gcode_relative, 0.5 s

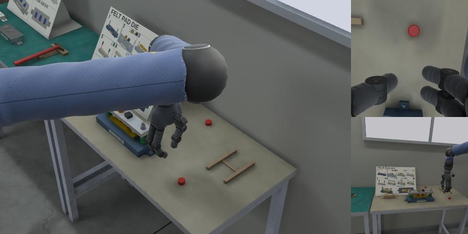R 679 -495 109, -1 -3 -100, -91 41 0, 31, tips 0 -28 177, 15 26 178, -15 27 178. Base. Camera -422 -1036 1221, 71 33 -63, 42 -91 0

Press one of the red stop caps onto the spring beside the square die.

G91 G1 X-27.7 Y-57.1 Z-42.7 A1.0 B-0.1 C0.0 S30.9
M100 (base) 0.1 0.0 0.0
